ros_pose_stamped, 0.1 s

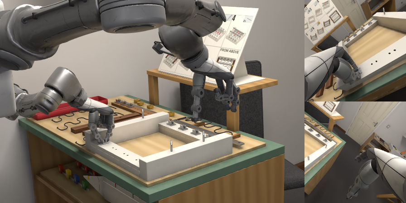R 504 -396 236, 0 0 -100, 100 -1 0, 104, tips 9 -10 133, 26 112 135, 7 113 135, -11 43 72. L 451 59 61, 4 0 -100, -100 -1 -4, 2, tips 17 -38 134, 17 -64 135, 7 -49 68, -11 -47 61. Base. Camera -300 -1278 592, 56 79 -26, 81 -59 -5
right_pose: {position: {x: 0.5039, y: -0.3959, z: 0.2359}, orientation: {x: -0.710, y: -0.704, z: 0.000, w: 0.000}}
right_gripper: {position: 0.1037}
right_thumb: {thumb_x: 0.0087, thumb_y: -0.0101, thumb_z: 0.1330}
right_index: {index_x: 0.0259, index_y: 0.1122, index_z: 0.1349}
right_middle: {middle_x: 0.0065, middle_y: 0.1127, middle_z: 0.1353}
right_ring: {ring_x: -0.0110, ring_y: 0.0431, ring_z: 0.0716}
left_pose: {position: {x: 0.4514, y: 0.0594, z: 0.0611}, orientation: {x: -0.712, y: 0.702, z: -0.012, w: 0.014}}
left_gripper: {position: 0.0016}
left_thumb: {thumb_x: 0.0166, thumb_y: -0.0383, thumb_z: 0.1336}
left_index: {index_x: 0.0173, index_y: -0.0636, index_z: 0.1349}
left_middle: {middle_x: 0.0071, middle_y: -0.0486, middle_z: 0.0683}
left_ring: {ring_x: -0.0109, ring_y: -0.0466, ring_z: 0.0607}
base: {forward: 0.0000, left: 0.0000, turn_left: 0.000}

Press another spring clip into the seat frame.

right_pose: {position: {x: 0.5040, y: -0.3959, z: 0.2357}, orientation: {x: -0.710, y: -0.704, z: 0.000, w: 0.000}}
right_thumb: {thumb_x: 0.0088, thumb_y: -0.0099, thumb_z: 0.1331}
right_ring: {ring_x: -0.0108, ring_y: 0.0431, ring_z: 0.0723}
left_pose: {position: {x: 0.4507, y: 0.0591, z: 0.0477}, orientation: {x: -0.712, y: 0.702, z: -0.010, w: 0.014}}
left_gripper: {position: 0.0000}
left_thumb: {thumb_x: 0.0195, thumb_y: -0.0670, thumb_z: 0.1217}
left_index: {index_x: 0.0220, index_y: -0.0370, index_z: 0.1220}
left_ring: {ring_x: -0.0109, ring_y: -0.0466, ring_z: 0.0597}
base: {forward: 0.0001, left: 0.0001, turn_left: 0.000}
